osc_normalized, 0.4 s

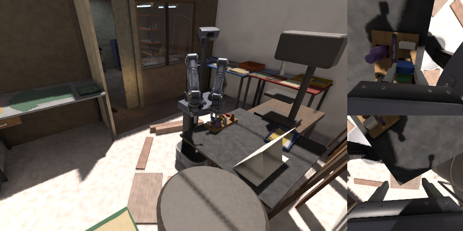R 305 -391 983, 0 0 -100, 90 -43 0, 88. L 288 -114 881, 0 0 -100, -100 -1 0, 43. Base. Camera 1235 -1257 1759, -70 50 -51, 58 82 0

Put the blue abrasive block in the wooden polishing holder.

[0.000, 0.000, 0.000, 0.000, 0.000, 0.000, -0.60, -0.003, 0.006, -0.049, 0.004, 0.003, -0.001, 0.32, 0.000, 0.000, 0.000]
